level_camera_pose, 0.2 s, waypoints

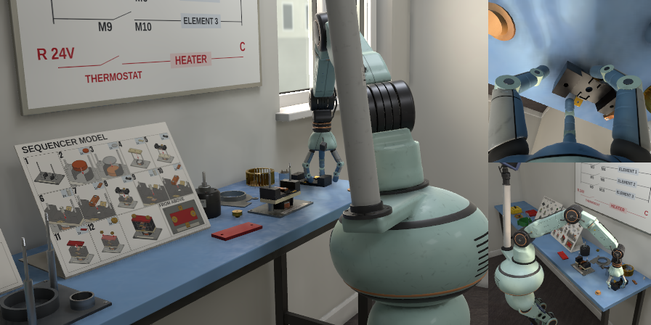R 238 416 1859, 0 100 0, -82 0 57, 71, tips 0 -44 147, 38 22 147, -38 22 147. Base. Camera 445, -1 19 98, 100 4 0
R559604715500600500418500557071t500500500i500500500m500500500 B500500500

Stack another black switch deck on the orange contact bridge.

R559606715500600500418500557071
